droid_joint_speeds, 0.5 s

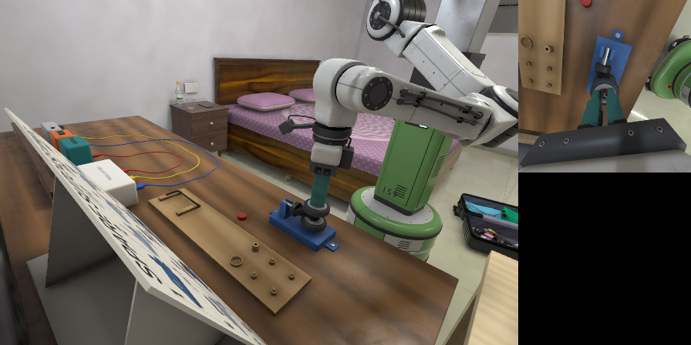R joints -81 60 86 106 -61 -101 -147, 713 165 97, 0 0 -100, -81 -59 0, 14. Torso joints 418. Camera 1093 461 370, -54 -72 -44, -82 57 7

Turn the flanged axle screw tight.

[0.01, 0.25, 0.22, -0.02, -0.20, 0.27, 1.79, 1.00, 0.001]
